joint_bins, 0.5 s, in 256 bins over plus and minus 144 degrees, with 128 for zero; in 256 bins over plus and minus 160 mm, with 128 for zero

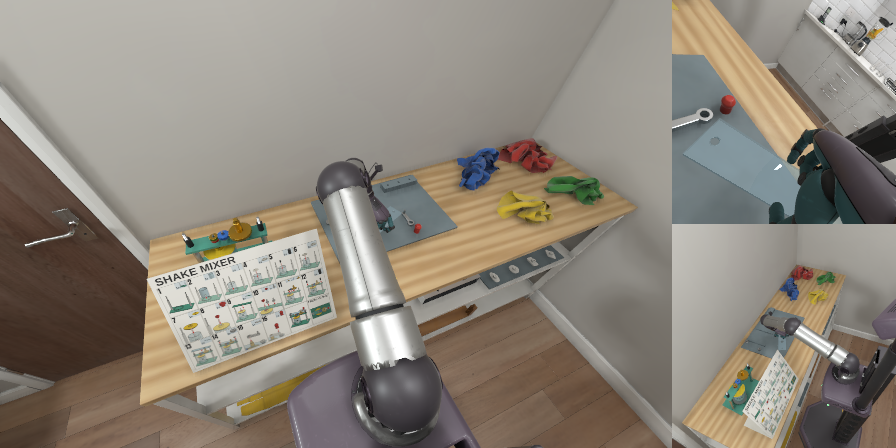R joints 7 72 -24 55 -3 81 139, 559 -257 79, 4 -4 -100, -92 -39 -2, 32, tips 15 14 110, 16 77 108, 6 45 63, -10 43 56, -22 42 51. Torso joints 810. Base. Camera 17 124 833, 61 -24 -75, -37 -93 0

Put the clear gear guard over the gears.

121 116 127 140 121 121 117 46 128 128 128 128 128 128 128 128 128 128 128 128 128 128 128 128 128 128 128
